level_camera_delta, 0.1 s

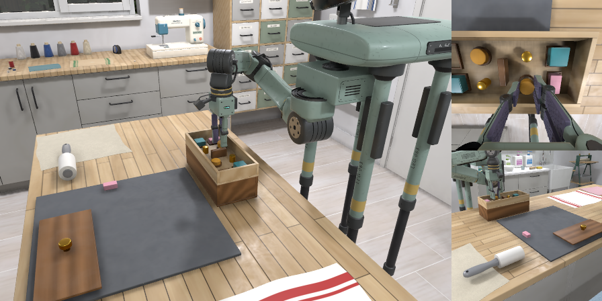R -14 469 1010, 0 100 0, -39 0 92, 26. Base. Camera 585, 0 45 89, 100 0 0

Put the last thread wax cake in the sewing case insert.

R499503500500500500493 B500500500
